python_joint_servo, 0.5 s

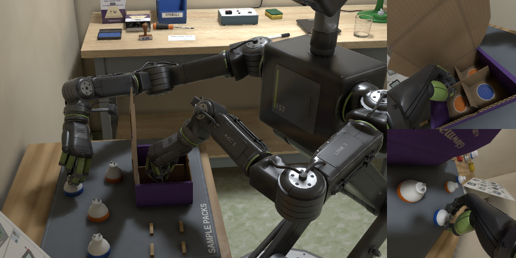R joints 70 36 -52 65 90 -69 -77, 647 -213 59, 42 -3 -91, 6 100 0, 25, tips 15 27 125, 23 67 125, 6 67 125, -10 40 66, -21 39 60. L joints 79 15 -81 108 47 -78 69, 452 -89 61, 2 -11 -99, -90 43 -6, 0, tips 15 -41 124, 24 -54 125, 6 -54 125, -10 -43 56, -22 -42 51. Torso joints 341. Base. Camera 903 769 754, -46 -73 -50, -84 54 0
right.servo_j([1.219, 0.628, -0.915, 1.130, 1.573, -1.212, -1.335])
right.gripper.move(0.025)
right.move_thumb(0.015, 0.027, 0.125)
right.move_index(0.023, 0.067, 0.125)
right.move_middle(0.006, 0.067, 0.125)
right.move_ring(-0.010, 0.040, 0.066)
right.move_little(-0.021, 0.039, 0.060)
left.servo_j([1.385, 0.263, -1.410, 1.887, 0.816, -1.360, 1.199])
left.gripper.move(0.000)
left.move_thumb(0.015, -0.041, 0.124)
left.move_index(0.024, -0.054, 0.125)
left.move_middle(0.006, -0.054, 0.125)
left.move_ring(-0.010, -0.043, 0.056)
left.move_little(-0.022, -0.042, 0.051)
torso.move(0.341)
base.move(0.000, 0.000, 0.000)

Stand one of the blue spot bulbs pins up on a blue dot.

right.servo_j([1.219, 0.626, -0.915, 1.128, 1.572, -1.211, -1.338])
right.gripper.move(0.002)
right.move_thumb(0.015, 0.033, 0.125)
right.move_index(0.024, 0.062, 0.125)
right.move_middle(0.006, 0.062, 0.125)
right.move_little(-0.021, 0.040, 0.060)
left.servo_j([1.384, 0.263, -1.411, 1.887, 0.815, -1.359, 1.199])
left.move_thumb(0.017, -0.059, 0.117)
left.move_index(0.022, -0.046, 0.122)
left.move_middle(0.005, -0.047, 0.121)
left.move_ring(-0.010, -0.044, 0.055)
left.move_little(-0.021, -0.042, 0.051)
